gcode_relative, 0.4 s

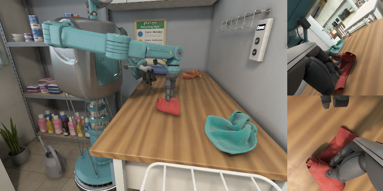R 524 -55 888, 15 -70 -69, -15 68 -72, 1, tips 15 34 125, 21 51 125, 3 49 126. L 406 8 926, 34 -22 -91, -77 49 -41, 0, tips 21 -44 80, 17 -47 124, 6 -43 75. Base. Camera 707 -697 1163, -41 84 -36, 90 43 -2

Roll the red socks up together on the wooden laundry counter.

T1 G91 G1 X-2.4 Y12.6 Z-9.0 A-0.8 B-0.2 C2.9 S0.0
T2 G91 G1 X-1.6 Y7.4 Z-0.4
